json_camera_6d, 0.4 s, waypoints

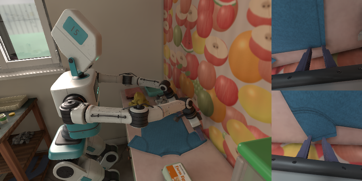R 391 271 946, 49 79 38, 0 -43 90, 36. L 324 170 1172, 49 79 37, 0 -43 90, 36. Base. Camera 701, -8 -90 -43
{"right": {"position": [0.391, 0.271, 0.946], "rotation": [-0.873, 0.442, 0.205, -0.004, -0.427, 0.904], "gripper": 0.036}, "left": {"position": [0.324, 0.170, 1.172], "rotation": [-0.873, 0.441, 0.206, -0.002, -0.427, 0.904], "gripper": 0.036}, "base": [0.000, 0.000, 0.000]}

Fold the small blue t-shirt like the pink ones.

{"right": {"position": [0.392, 0.276, 0.949], "rotation": [-0.873, 0.442, 0.205, -0.004, -0.428, 0.904], "gripper": 0.036}, "left": {"position": [0.324, 0.174, 1.173], "rotation": [-0.873, 0.442, 0.207, -0.002, -0.427, 0.904], "gripper": 0.036}, "base": [0.000, 0.000, 0.000]}
